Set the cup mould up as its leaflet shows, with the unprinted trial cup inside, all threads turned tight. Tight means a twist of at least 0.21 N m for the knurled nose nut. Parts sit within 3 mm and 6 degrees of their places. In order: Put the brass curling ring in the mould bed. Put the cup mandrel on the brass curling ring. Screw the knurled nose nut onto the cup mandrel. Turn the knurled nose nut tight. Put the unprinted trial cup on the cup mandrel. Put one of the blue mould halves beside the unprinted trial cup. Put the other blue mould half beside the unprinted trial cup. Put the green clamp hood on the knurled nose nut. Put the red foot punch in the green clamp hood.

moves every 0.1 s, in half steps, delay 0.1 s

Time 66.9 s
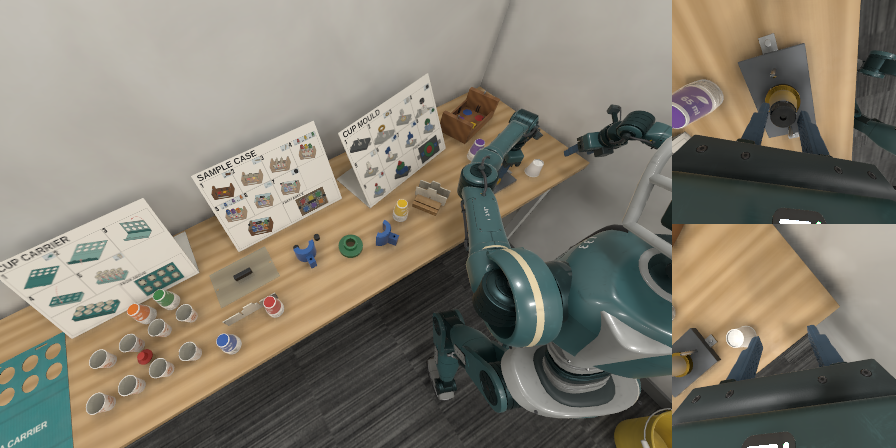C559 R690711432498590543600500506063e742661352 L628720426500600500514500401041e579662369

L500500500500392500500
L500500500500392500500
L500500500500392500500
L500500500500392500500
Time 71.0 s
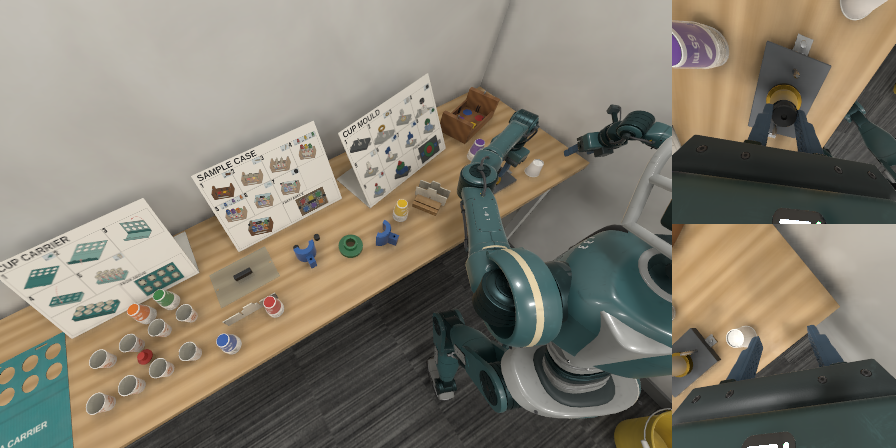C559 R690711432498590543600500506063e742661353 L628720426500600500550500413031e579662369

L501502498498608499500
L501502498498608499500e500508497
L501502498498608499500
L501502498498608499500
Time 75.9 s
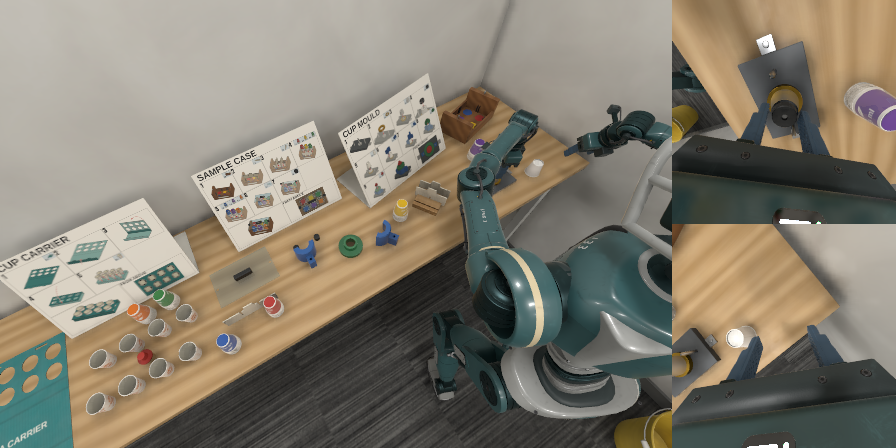C559 R690711432498590543600500506063e742661353 L628721426500600500502500600041e579665368

hold
L500500500
L500500500499500502460
hold
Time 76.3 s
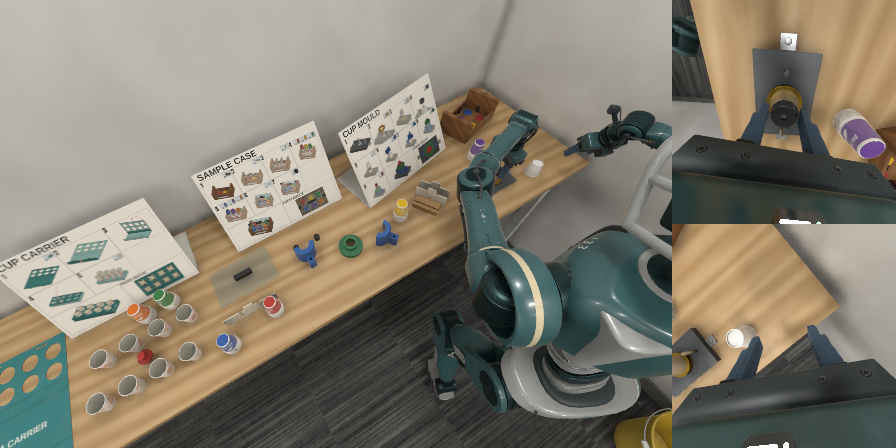C559 R690711432498590543600500506063e742661353 L627721426500600500464500593041e579665368

L501500498500500500500
hold
hold
hold
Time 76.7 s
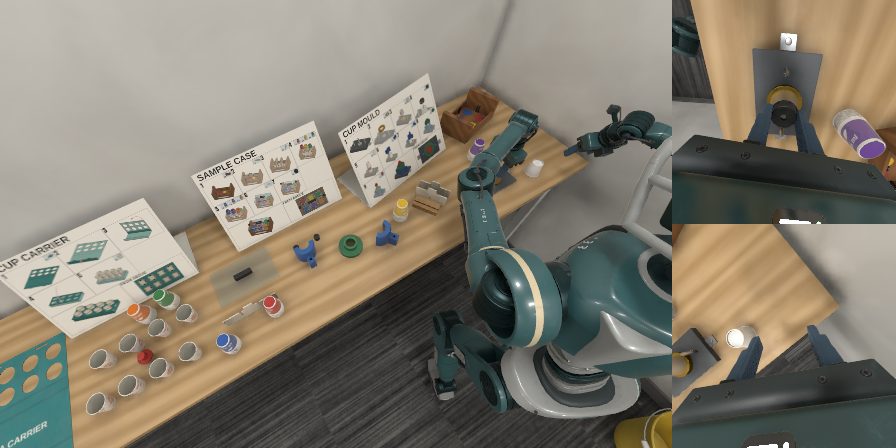C559 R690711432498590543600500506063e742661353 L627721426500600500464500593032e579665368

L501500498500544500500
L501500498500590500500
L501500498500610500500
L501500498500612500500
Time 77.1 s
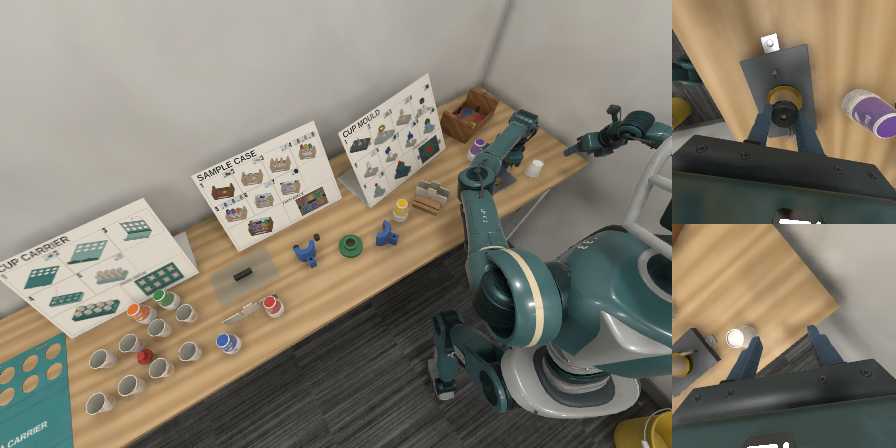C559 R690711432498590543600500506063e742661353 L627721426500600500504500600032e579664368

L501500498498610499500
L501500498498610499500
L501500498498610499500
L501500498500610500500
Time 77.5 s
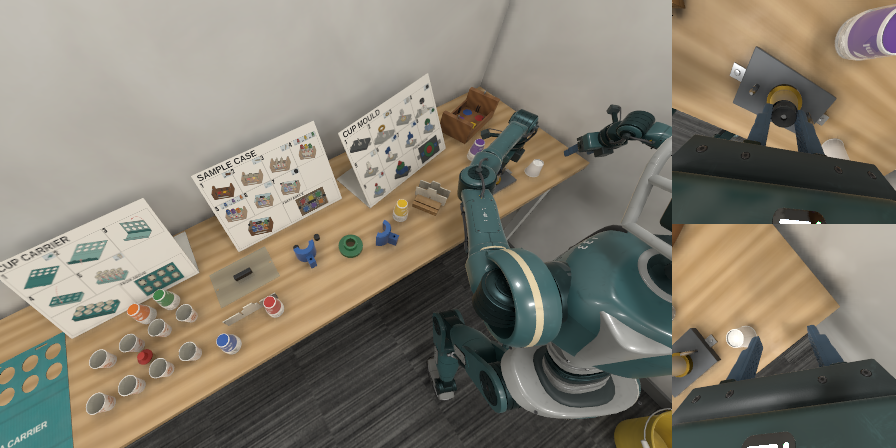C559 R690711432498590543600500506063e742661352 L627721426500600500574500567032e579664368

L501500498500610500500
L501500498498610499500
L501500498498610499500
L500500497498610499500
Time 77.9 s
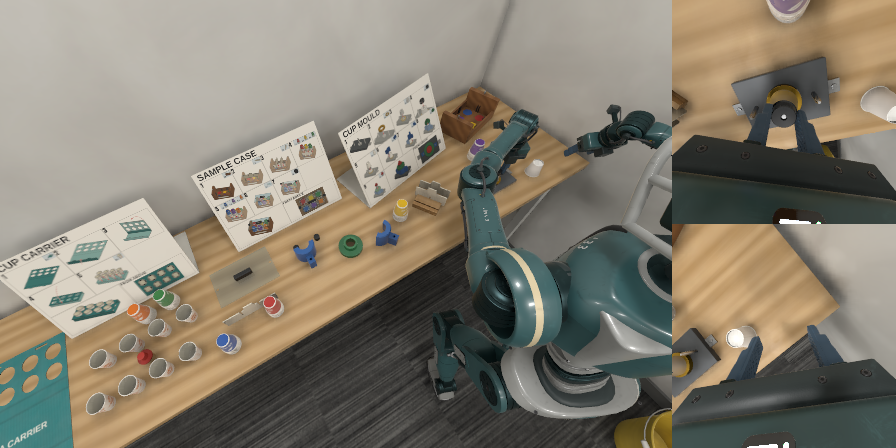C559 R690711432498590543600500506063e742661352 L628721426500600500600500493032e579663368

L500500497500610497500
L500500497498610499500
L500500497498608499500
L500500497498610499500
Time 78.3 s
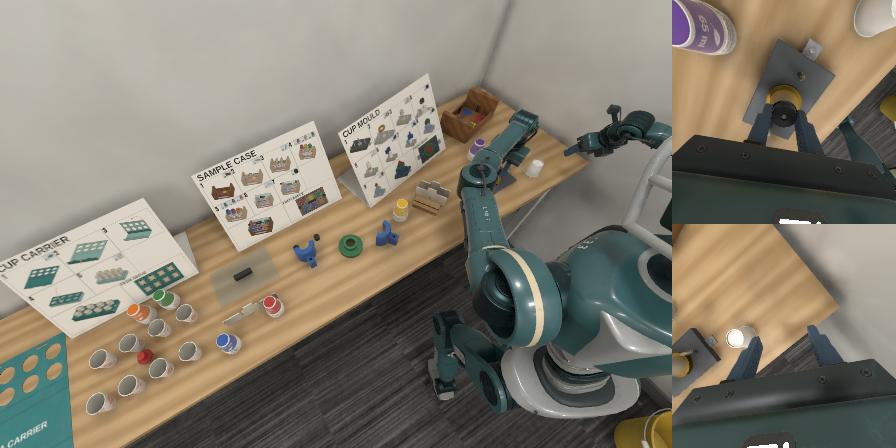C559 R690711432498590543600500506063e742661353 L628721426500600500571500430032e579662369

L500500497498610499500
L500502497498610499500
L500502497498608499500
L500502497498610499500
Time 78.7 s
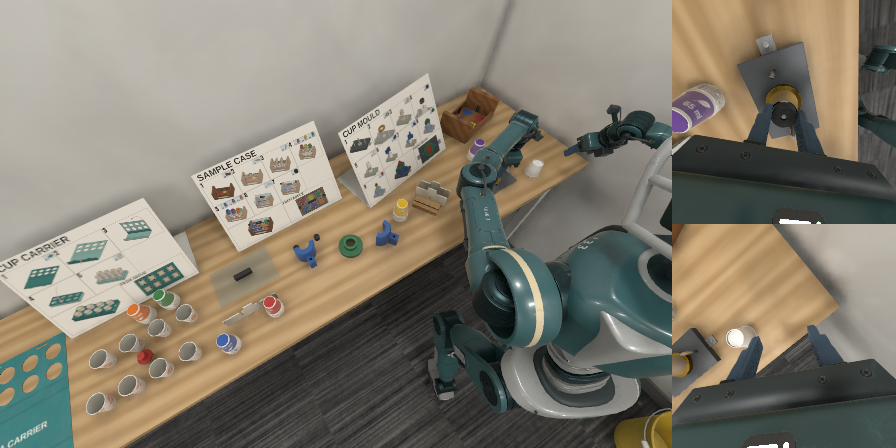C559 R690711432498590543600500506063e742661353 L628721426500600500489500401032e579662369

L500502497498610499500
L500502497498610499500
L500502497498608499500
L501502498500602500500
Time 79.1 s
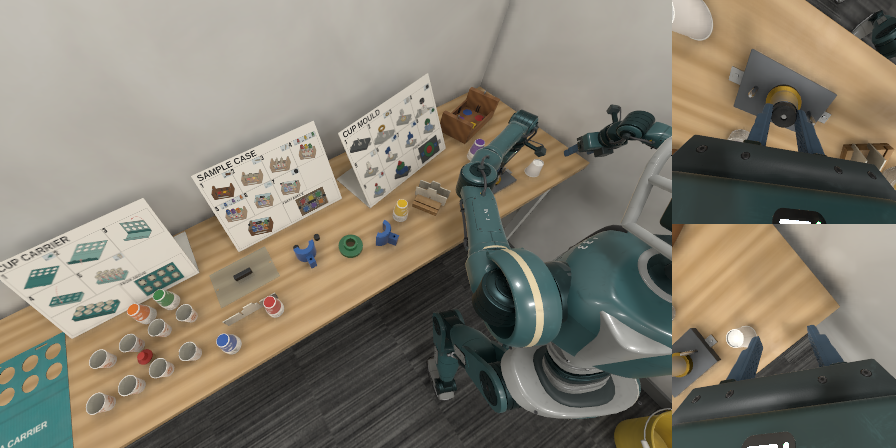C559 R690711432498590543600500506063e742661353 L628721426500600500421500438032e579661369

L501502498500566500500
hold
hold
hold
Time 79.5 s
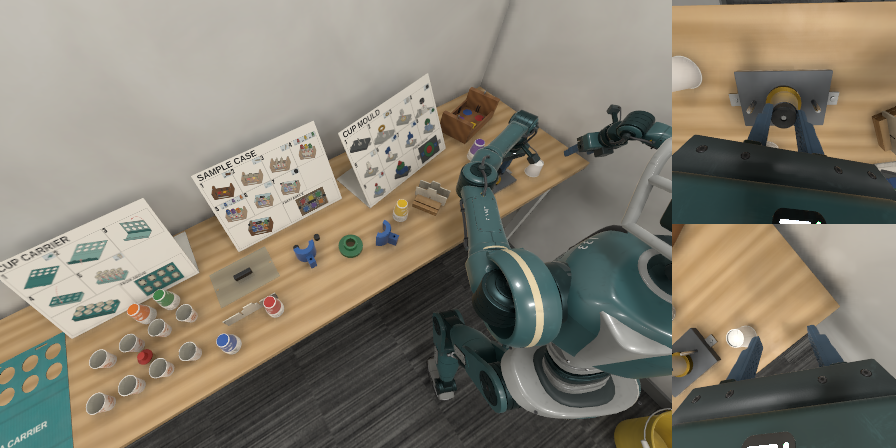C559 R690711432498590543600500506063e742661352 L628721426500600500404500473031e579661369

L499500502500546500500
L499500502500584500500
L500500500500568500500
hold
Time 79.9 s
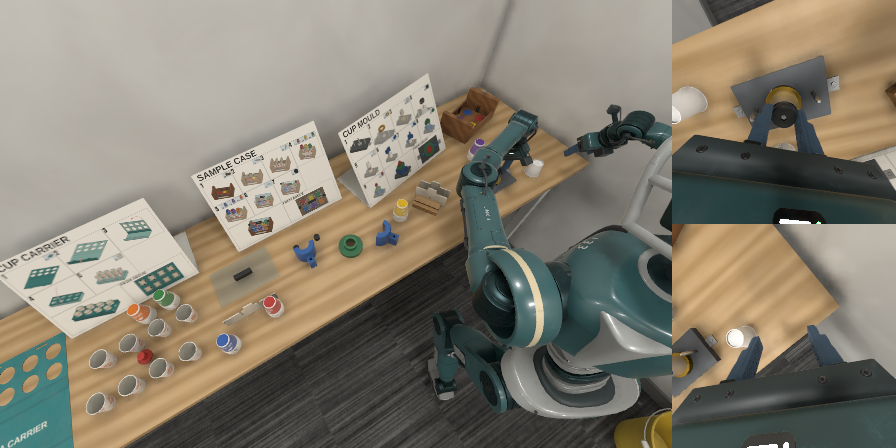C559 R690711432498590543600500506063e742661353 L628721426500600500400500501031e579661369

hold
hold
L500500500500504500514
hold
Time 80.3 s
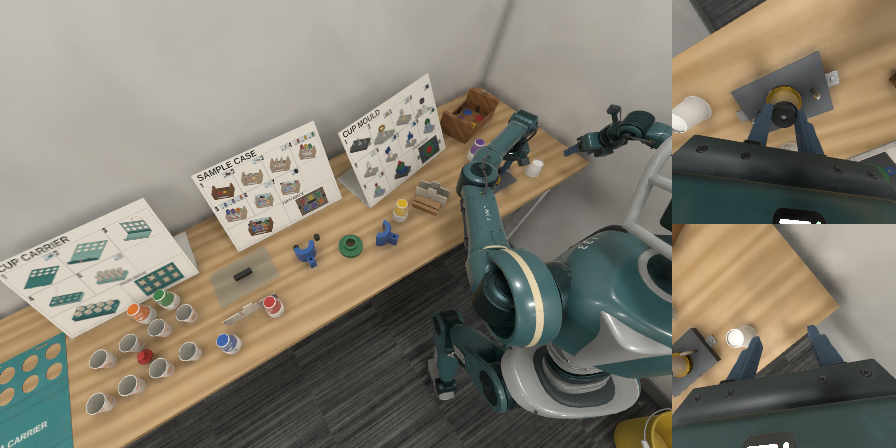C559 R690711432498590543600500506063e742661353 L628721426500600500401500512032e579661369

hold
hold
L500490500
L500472500e497494500
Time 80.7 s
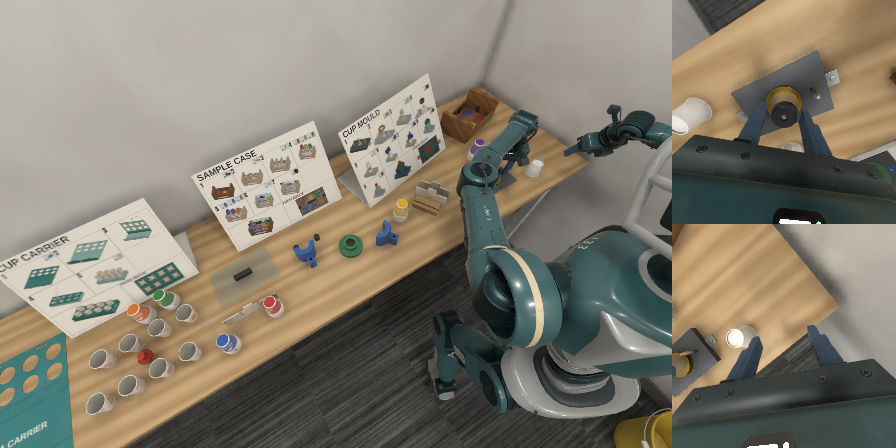C559 R690711432498590543600500506063e742661353 L628721426500600500401500514045e579661369

L500460500
L500460500
L500470500500474500500
L500486500500432500500
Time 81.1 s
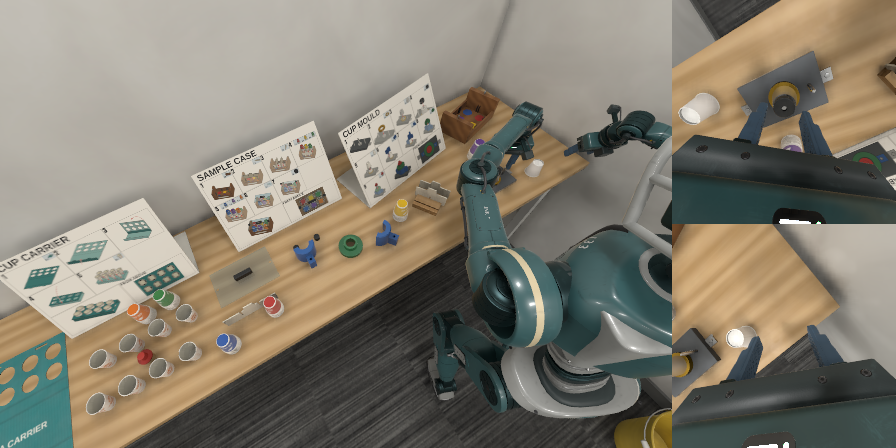C559 R690711432498590543600500506063e742661352 L628713426500600500401500512045e578658369

L500498500499400502500
L499500502499390502500
L500500500500388500500
L500500500500388500500
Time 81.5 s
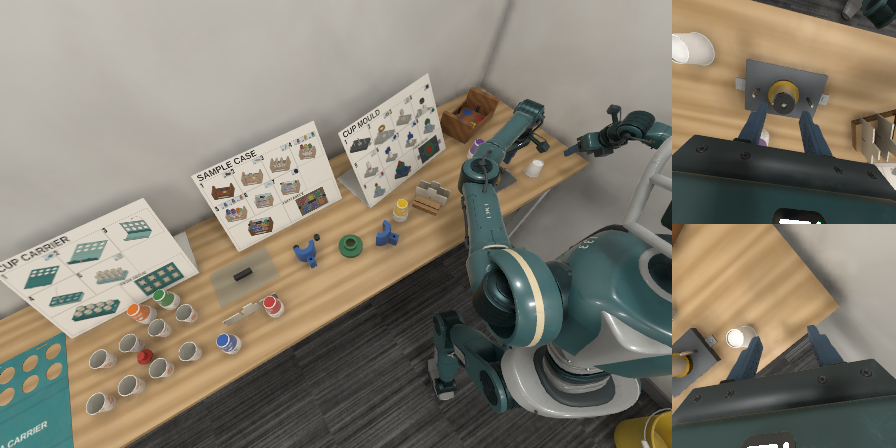C559 R690711432498590543600500506063e742661352 L628712426500600500417500444045e579657369

L500500500500388500500
L500500500500388500500
L501500498500388500500
L500500500500388500500
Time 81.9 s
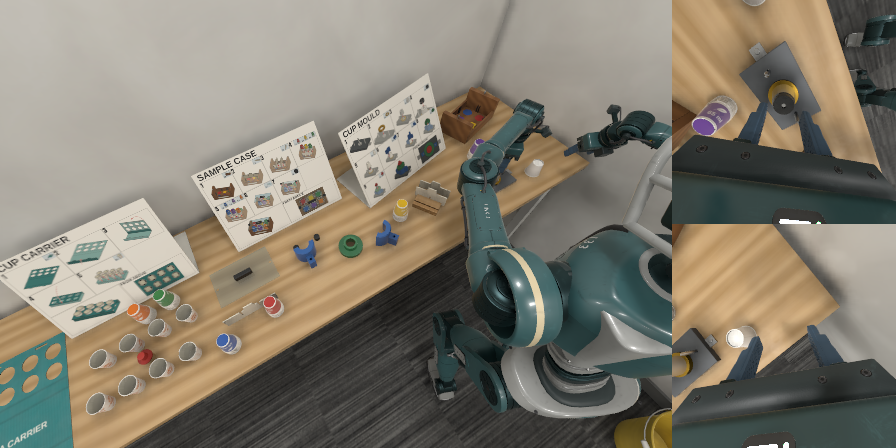C559 R690711432498590543600500506063e742661353 L628712426500600500484500401045e578658369

L500500500499388502500
L500500500499388502500
L500500500502388501500
L500500500502388501500
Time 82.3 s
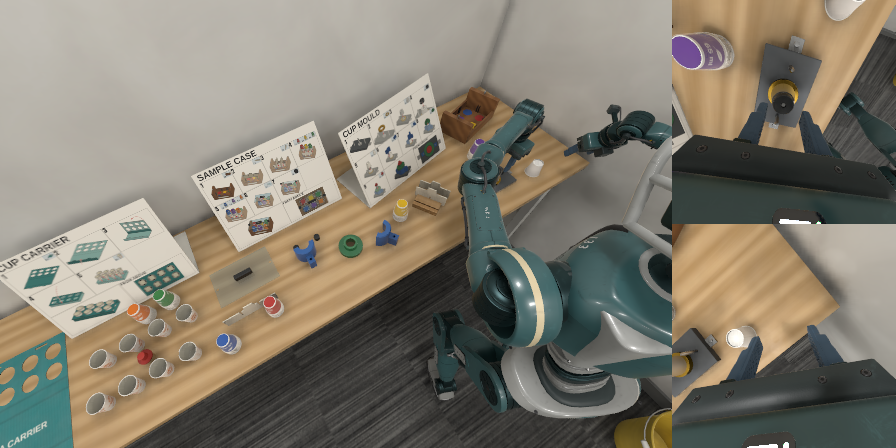C559 R690711432498590543600500506063e742661353 L628712426500600499553499415045e579658369

L500500500500412500500
L500500500500454500500
hold
hold
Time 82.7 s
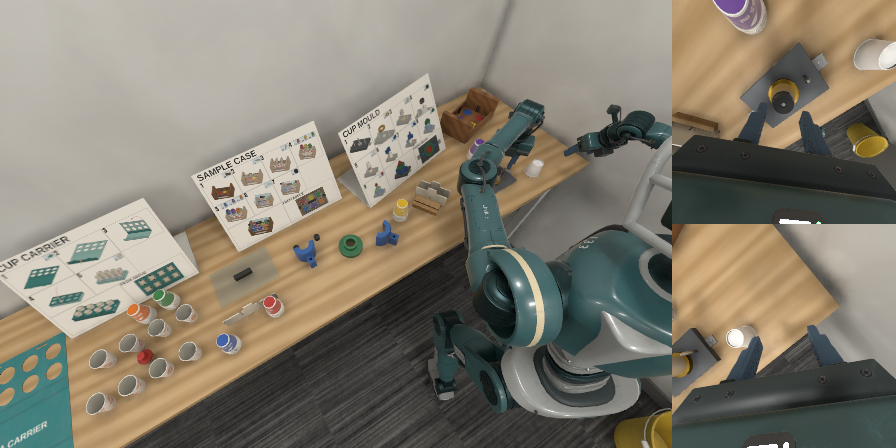C559 R690711432498590543600500506063e742661352 L628712426500600500592500461045e578658369

R476500500500502500500 L477496491503498500500
R448498500 L454492479506494499500
R418496501500504500500 L425486468507488497500e383512495
R406498501500508500500e445500549 L409482459510486497500
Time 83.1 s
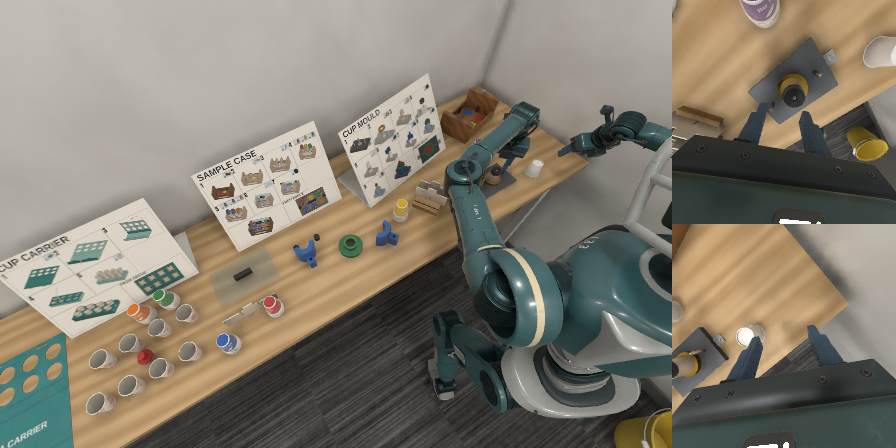C559 R683711432498590543600500505063e739661355 L621711423500600503593501464045e569659369

R407514502500508500500 L399482455510484497500
R423528504500506500500 L399482452510484497500
R457540506 L398482454510484497500
R487540508 L398482454511484498500
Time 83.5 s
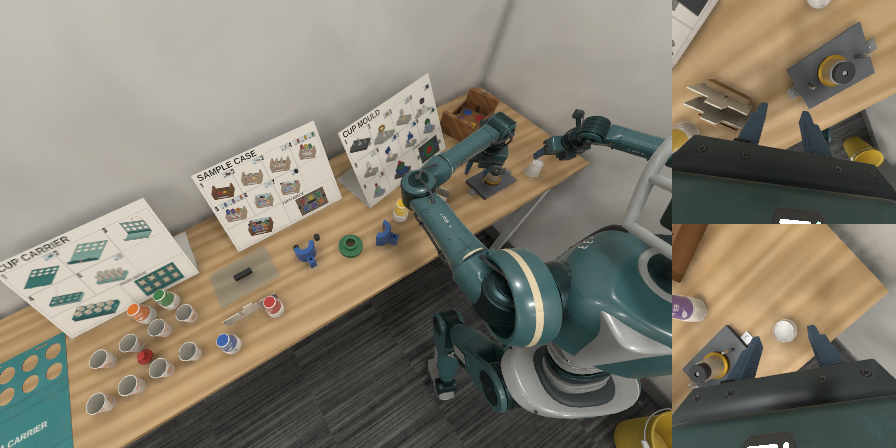C559 R665715433500591542600500500063e727663364 L600707414502599511597501475045e542660364

R501526506 L396484453511484498500
L396488453511484498500
L395494454511484498500
L395500454510484500500
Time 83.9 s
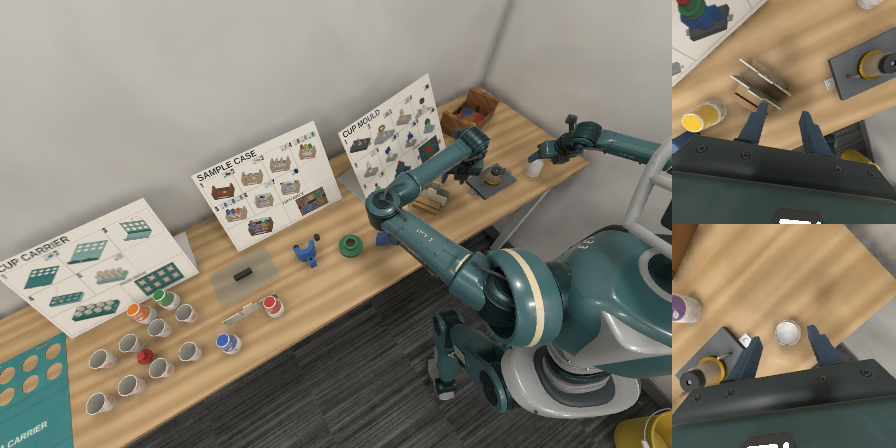C559 R665719434500591542600500499063e725665365 L578704405502598521599501487045e520660350

L396504453510484500500
L396508453510484500500
L398514454510484500500
L397516455512484501500
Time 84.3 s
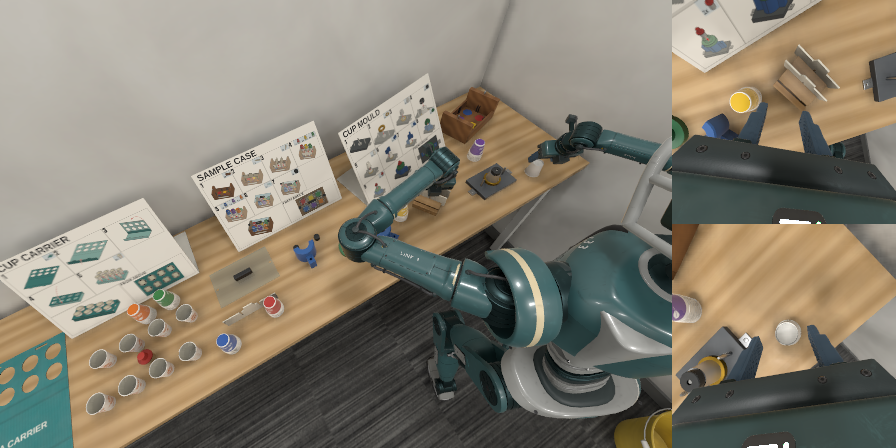C559 R665719434500591542600500500063e725665365 L556705395500596529600500499045e503660330

L397518455512484501500
L398518454512484501500
L403516457512486501500
L410514460509486501500
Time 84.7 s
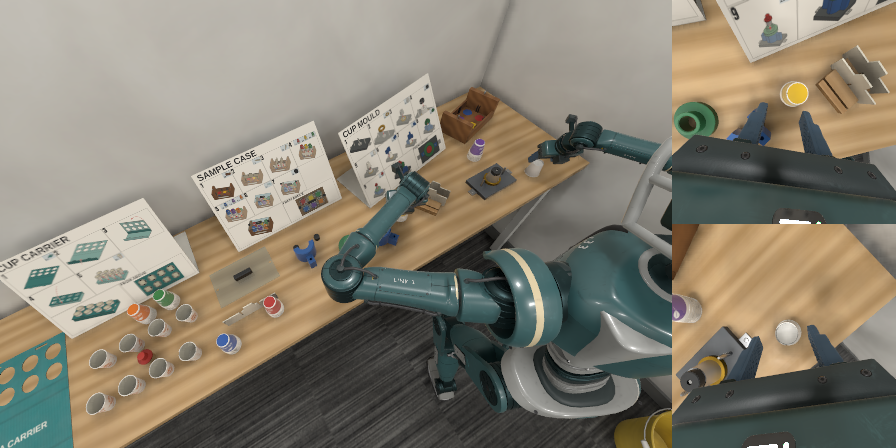C559 R665719434500591542600500500063e725665365 L534709385496593537599500511045e494657306

L432512468507490500500
L451508479506492499500
L474504489
hold
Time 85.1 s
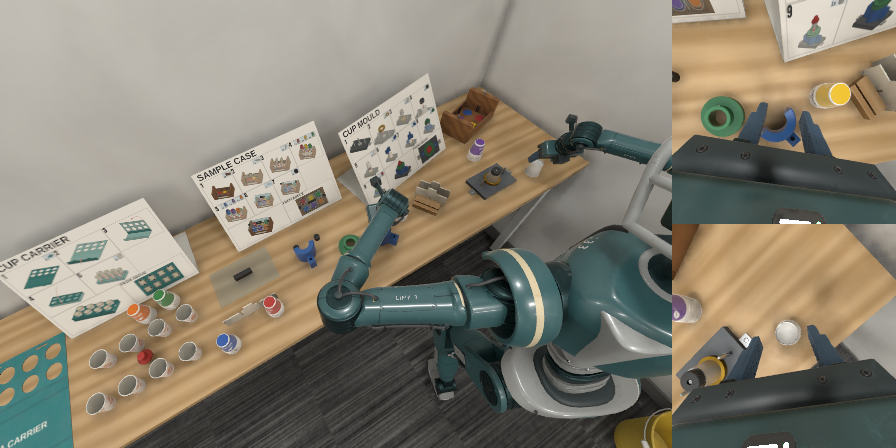C559 R665719434500591542600500500063e725665365 L521711379493591541598500518045e493652290

hold
hold
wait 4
R502514501
R505530503500500500488
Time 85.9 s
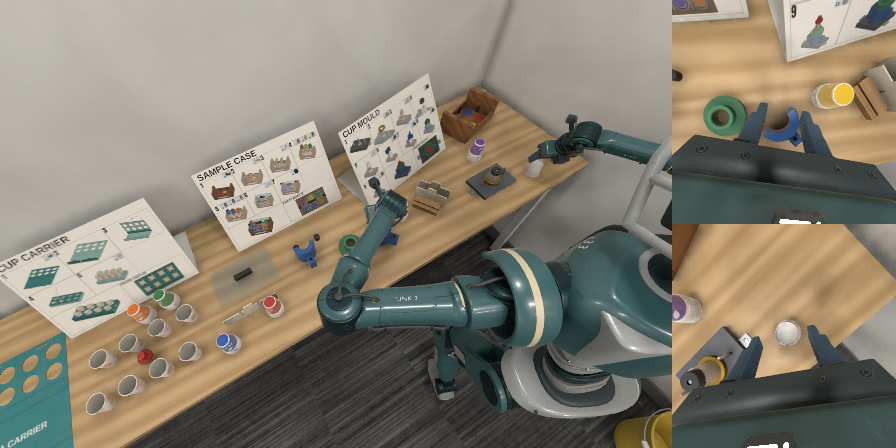C559 R665719434500591542600500500063e725665365 L520711379493591541598500518045e493651289

R505538503
R504534505
R501530506
R501528506
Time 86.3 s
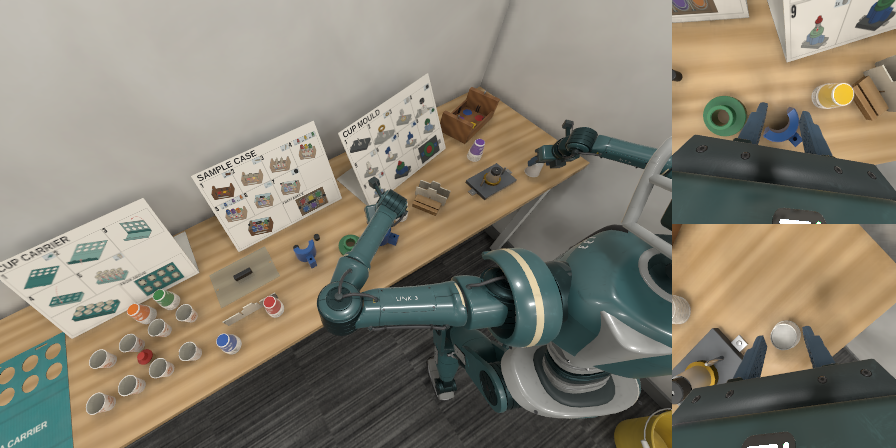C559 R665726434500591542600500500051e725668365 L520711379493591541598500518045e493651289

R500518503
hold
hold
R500500500500500500497
hold
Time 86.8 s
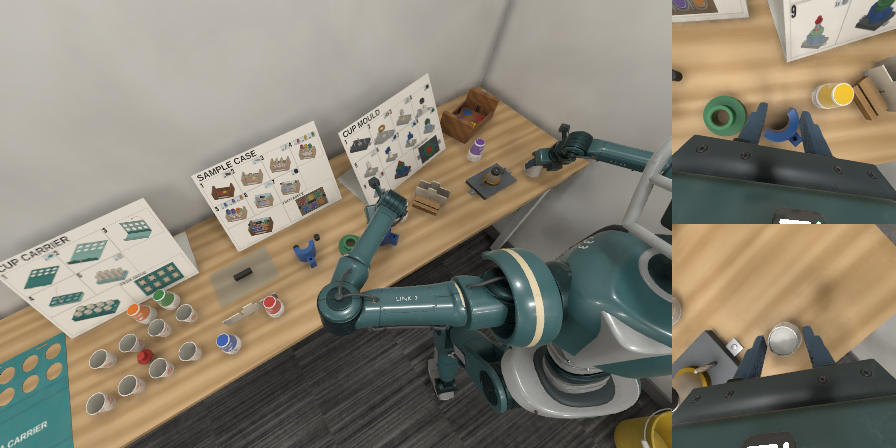C559 R665729435500591542600500500051e724670365 L520711379493591541598500518045e493651289

hold
R500500500500500500497
hold
R500500500500500500497
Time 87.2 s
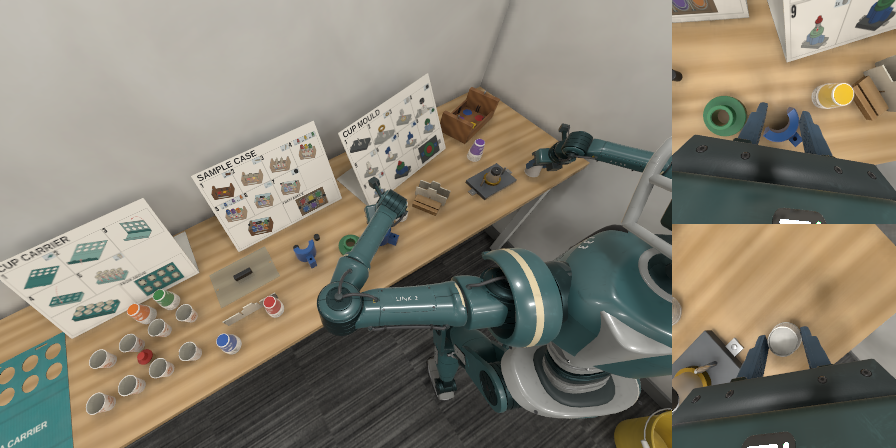C559 R665729435500591542600500500045e724670365 L520711379493591541598500518045e493651289

hold
R500500500500500500497
hold
hold
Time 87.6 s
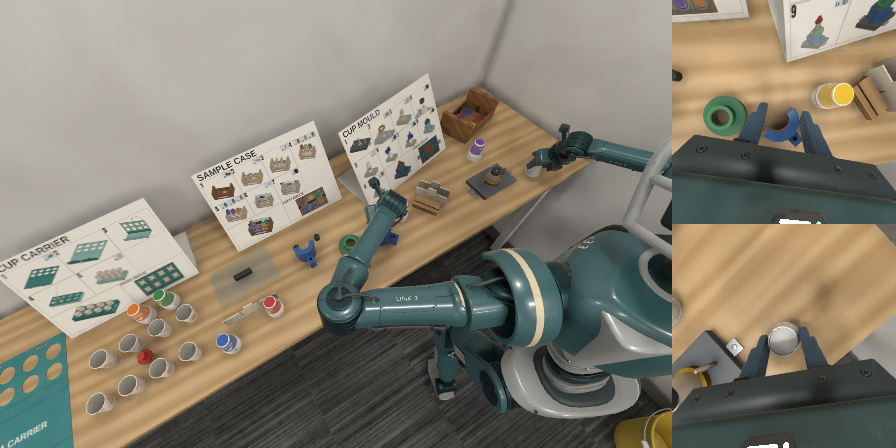C559 R665729435500591542600500500040e724670365 L520711379493591541598500518045e493651289

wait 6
R500500500500500500497
R500500500500500500496
R500500500500500500509
R500500500500500500497
hold
hold
R500478500500500500496
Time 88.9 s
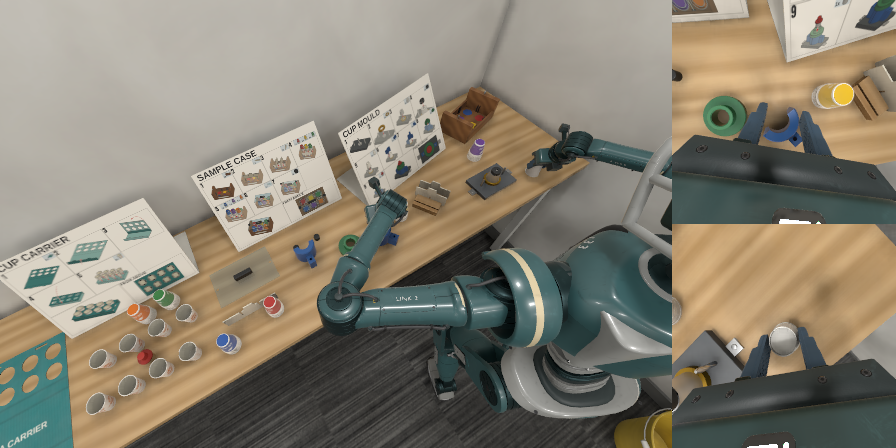C559 R665729435500591542600500500038e724670365 L520711379493591541598500518045e493651289

R498454499500500500509
R491436499500500500497
R477432494498498499496
R449436488500494500509
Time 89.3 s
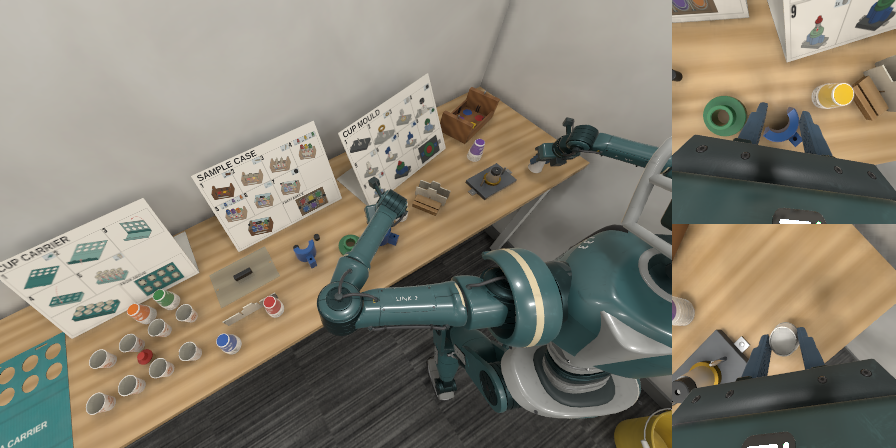C559 R665721435500591542600500500037e725667365 L520711379493591541598500518045e493651289

R424446482500490500497e461474526
R406454480500488500500e449476530
R402458479500488500500
R400464478499488502496
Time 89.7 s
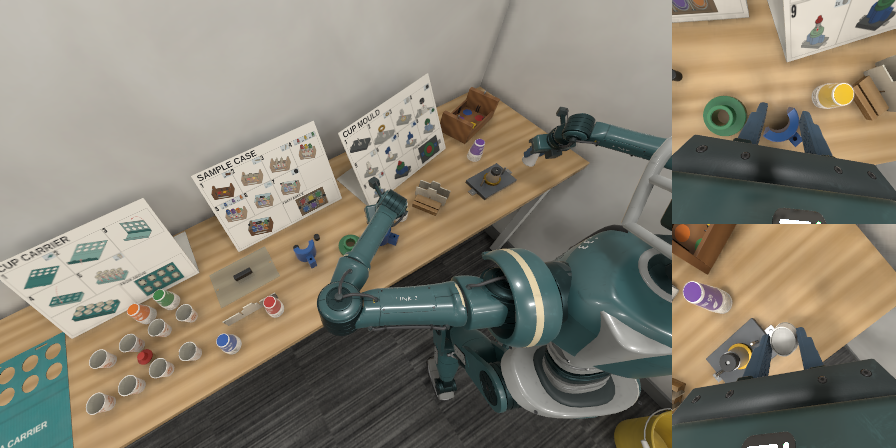C559 R651709432498591542600500506035e717661370 L520711379493591541598500518045e493651289

R401472476497488500509
R412490479500488500500
R427512482500490500500
R457530491
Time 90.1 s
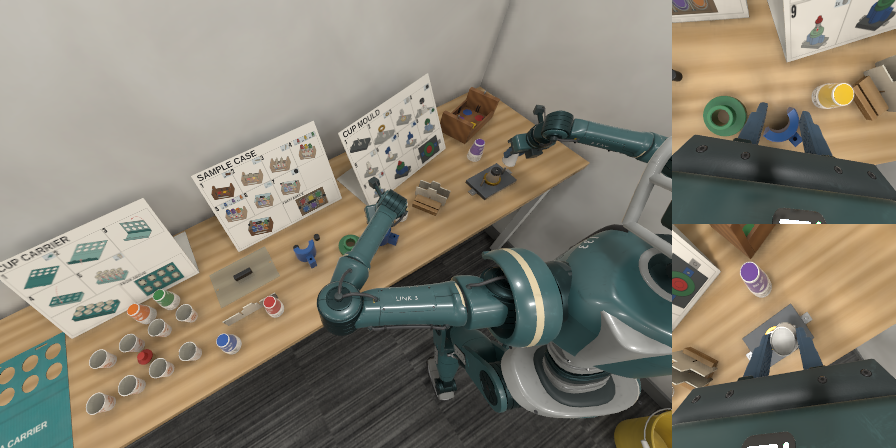C559 R630704427494591541599500515034e704659376 L520711379493591541598500518045e493651289

R485536497
R500524500
R502508501 L500500500
hold
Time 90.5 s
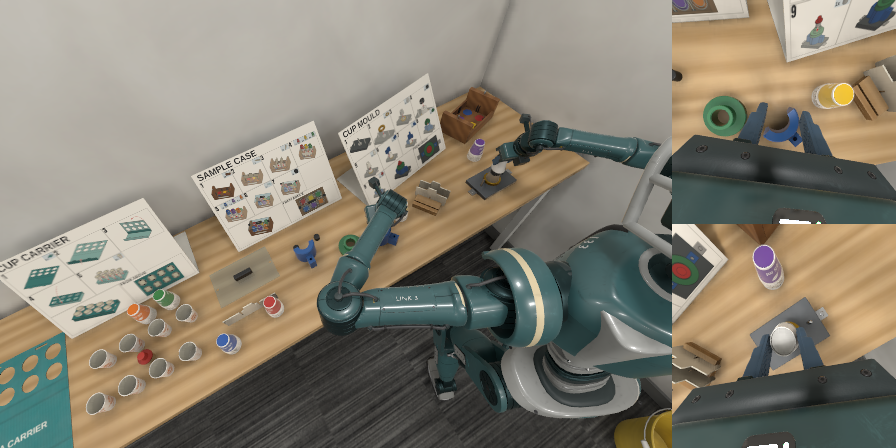C559 R625709425493591541599500517035e700662376 L520711379493591541598500518045e493651289

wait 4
R501510498
R501518498
R503522500
R502518501
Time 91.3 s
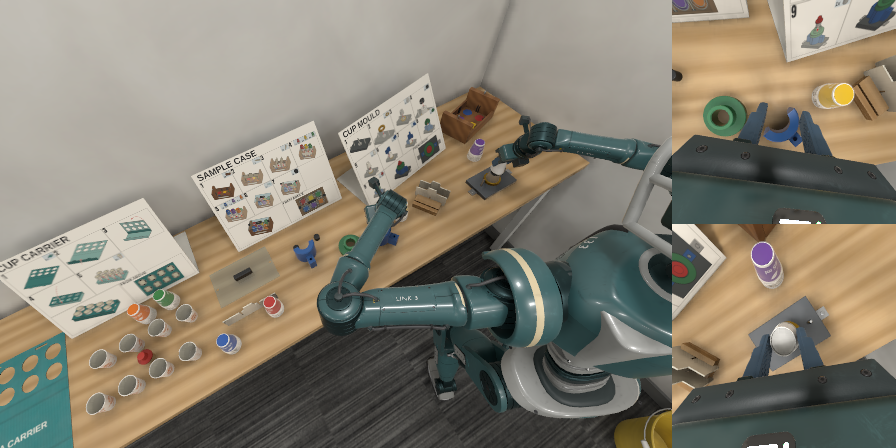C559 R625711425493591541599500517035e700663376 L520712379493591541598500518045e493651289

R502518501
R500518500
R498526499
R498532499500500500509
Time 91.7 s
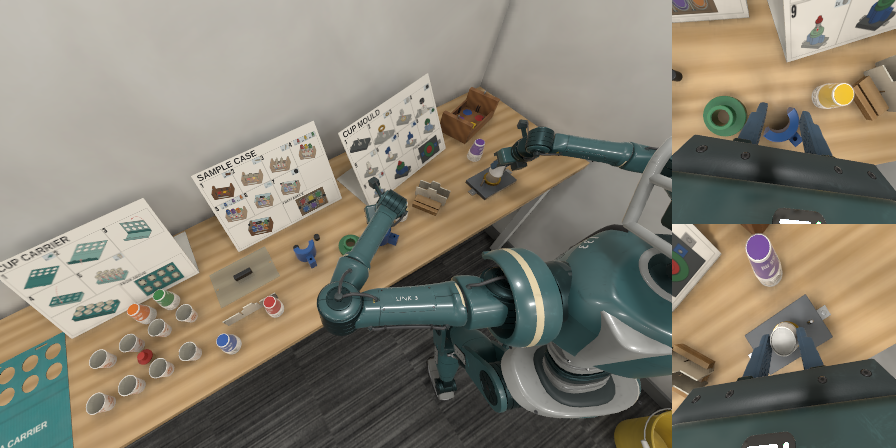C559 R625715425493591541599500517035e700665376 L520711379493591541598500518045e493651289

R500530500
R503526500500500500509
R501518498500500500509
R501508498500500500509
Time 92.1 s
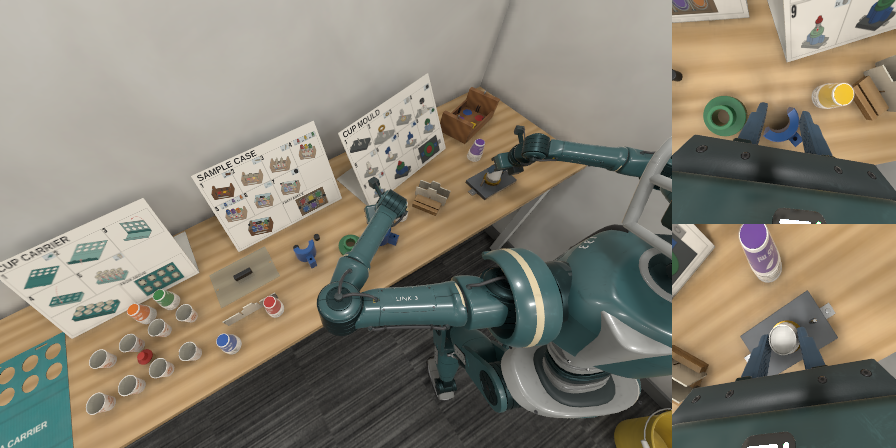C559 R625721425492591541599501517038e700668375 L520711379493591541598500518045e493651289

R502502501498500499509
hold
R502500501500500500500
R502500501500500500509
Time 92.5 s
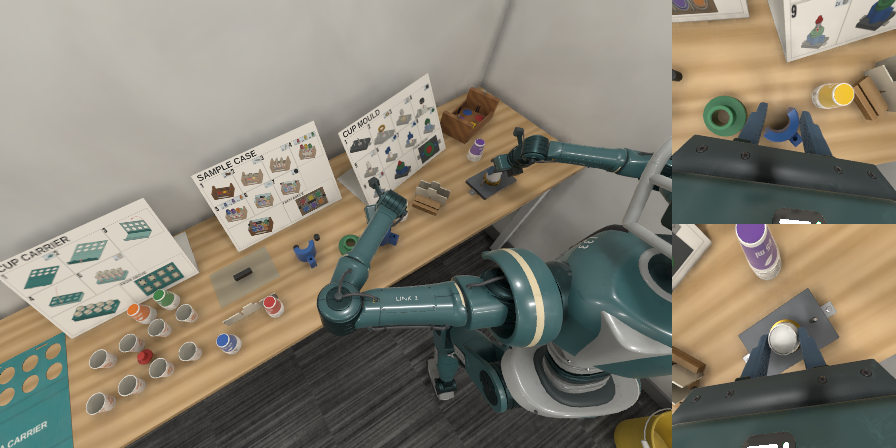C559 R625722425492591541599501517038e700668375 L520712379493591541598500518045e493651289

hold
hold
R502500501500500500512
hold
hold
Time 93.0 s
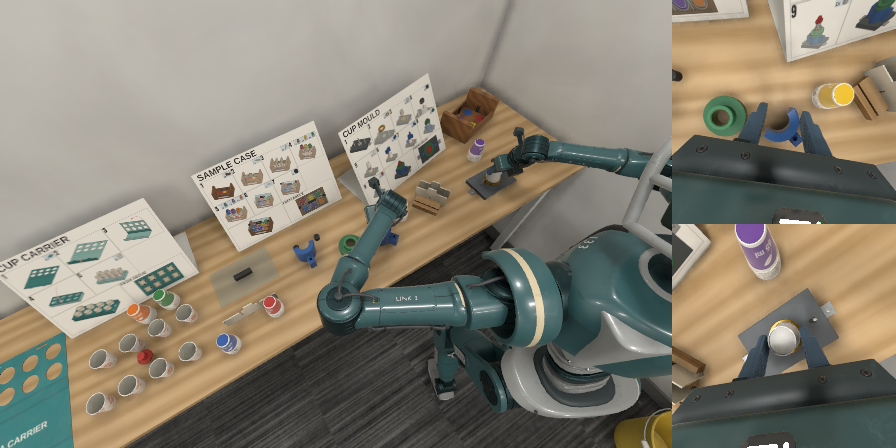C559 R625722425492591540599501517047e700668375 L520711379493591541598500518045e493651289

hold
hold
hold
R498476499 L481500489502496501500
R500452500 L456500476502492501500
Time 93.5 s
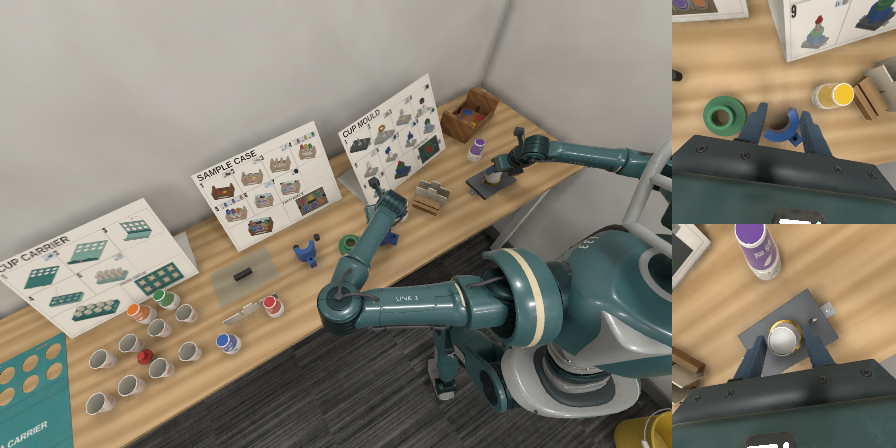C559 R625722425492591540599501517051e700668375 L520711379493591541598500518045e493651289

R517436500 L432500461500488500500
R541438498500496500497 L418502453500486500500e511482434
R573456498500494500500e570472484 L410502448499486502500
R596478497500492500497 L406500445500484500500
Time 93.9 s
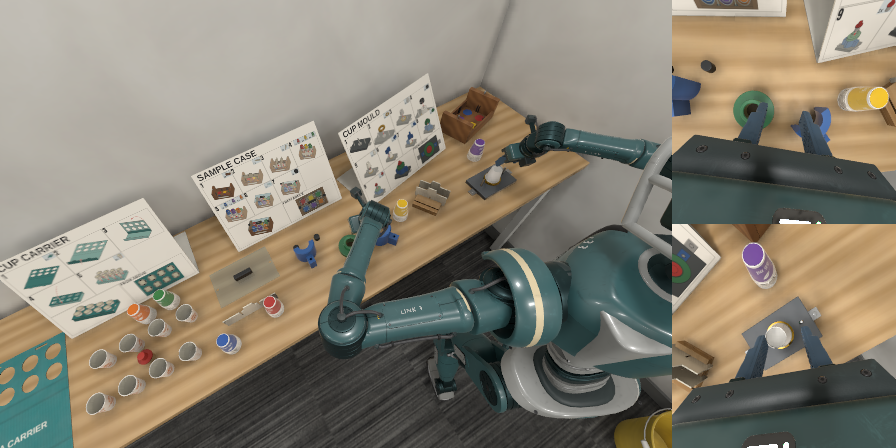C559 R631709425491591541598501519048e704663375 L505712371489591541596500527045e494647278

R606490497500490500500 L405500444500484500500
R606492497500490500500 L405500447500484500500
R608492496500492500500 L404500446499484502500
R607492495500492500500 L405502447499484502500e514494466
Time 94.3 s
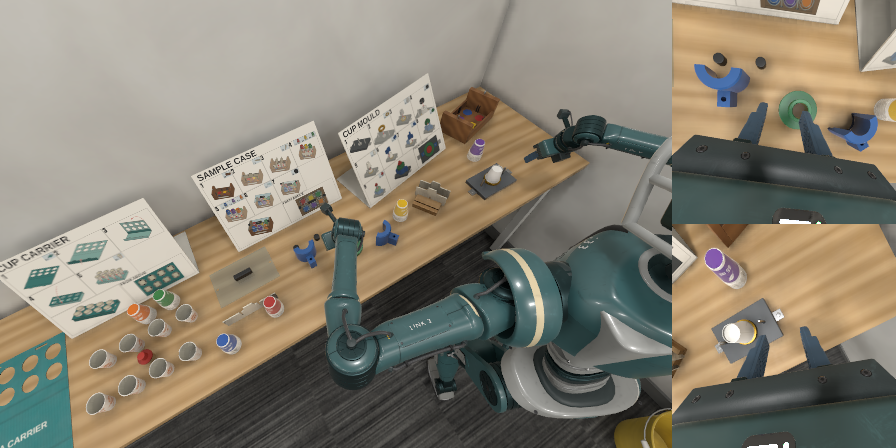C559 R651707425489591540597501525045e723660367 L487712361485590540593500536045e498643266

R607492495500490500500 L411504449500484500500
R604492496501490498500 L423506457500486500500
R601492496501492498500 L444518472499490502500
R590492498500492500500 L471526489
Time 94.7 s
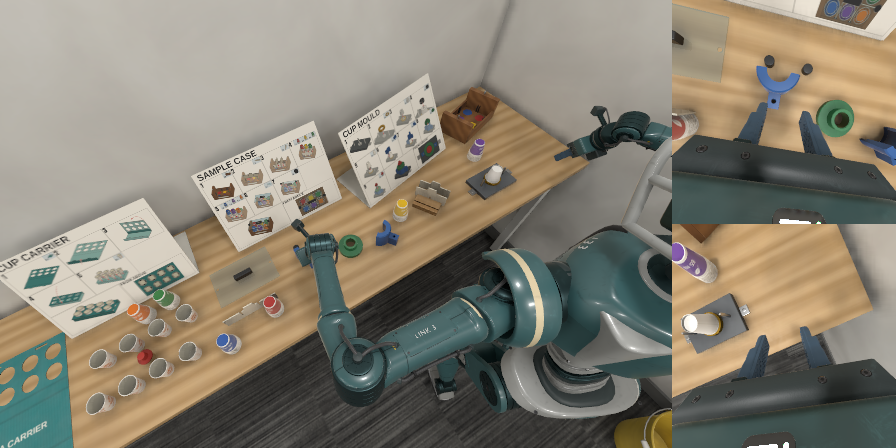C559 R676705424486590541595500532045e740659355 L467713349480591538588500547045e500641260

R570494499498494499500 L488520499500498500500
R550496499498496499500
R527500500
R510500500500500500500
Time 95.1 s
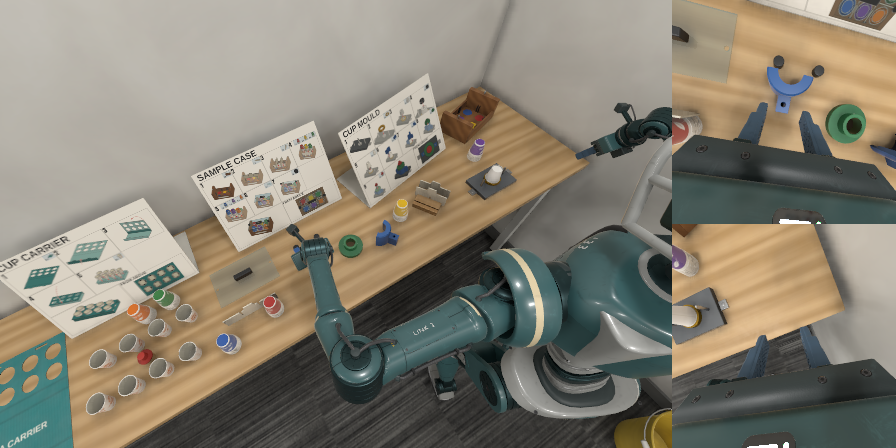C559 R689703424485591539593500536045e747658346 L465716348479591537587500549045e500641261

hold
R498500499
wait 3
R497502500
hold
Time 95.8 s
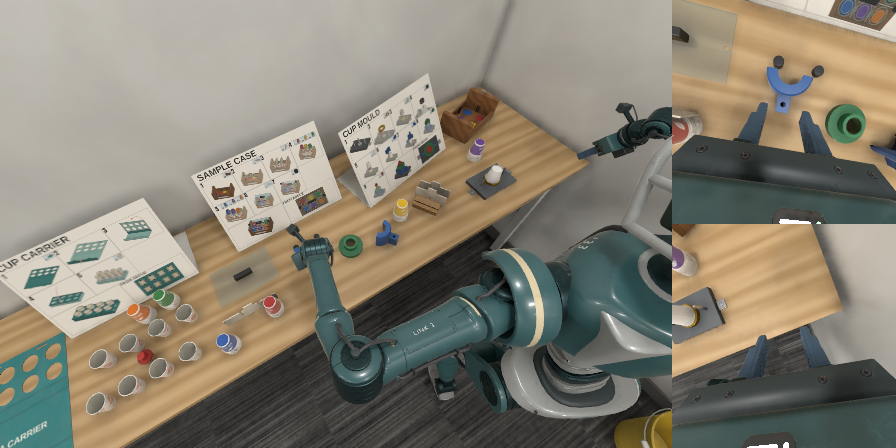C559 R690704423485591539593500536045e748658345 L465716349479591537587500549045e500641261

hold
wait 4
L499516502
L498532503
L497540505
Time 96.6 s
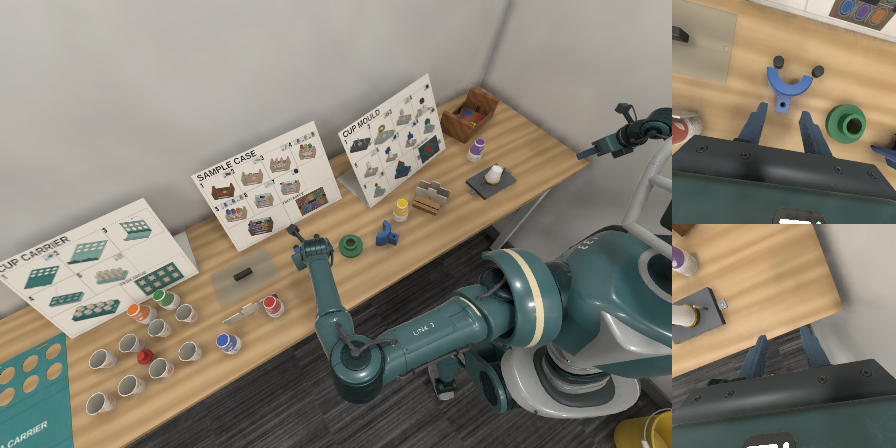C559 R689704423485591539593500536045e748658345 L465717349479591537587500549045e500642261

L497540505
L498536506
L497534505
L497530505
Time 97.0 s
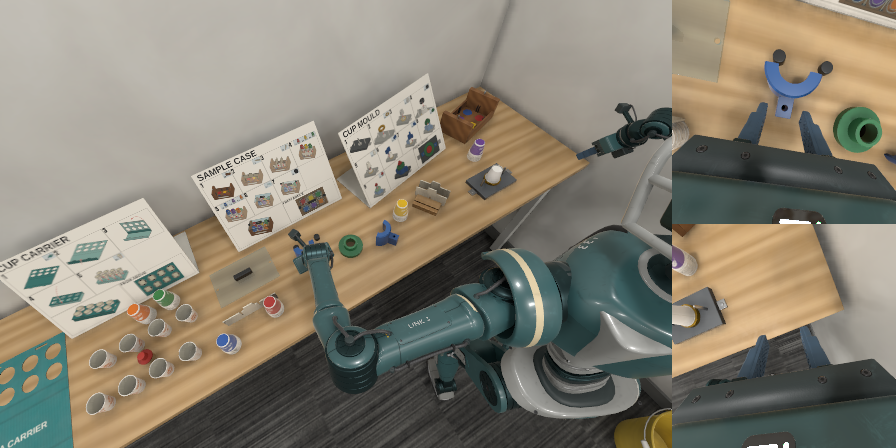C559 R689704423485591539593500536045e748658345 L464726350479591537587500549045e498643265

L498526503
L499514502
hold
hold
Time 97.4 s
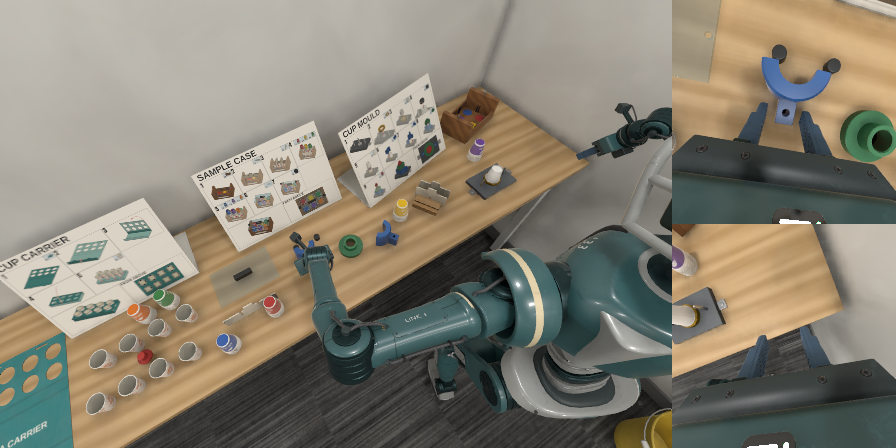C559 R689704423485591539593500536045e748658345 L463731351479591537587500549045e497644268

L500500500500498500460
L500500500500498500460
L502500501500500500460
L500500500500502500466
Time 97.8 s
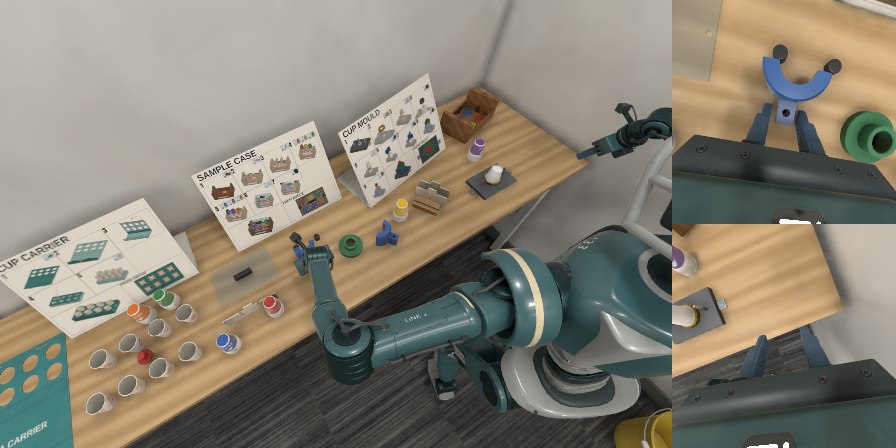C559 R689704423485591539593500536045e748658345 L463731351479591537587500549029e497644268

L500500500
hold
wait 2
L500478500
L502454501e507498480
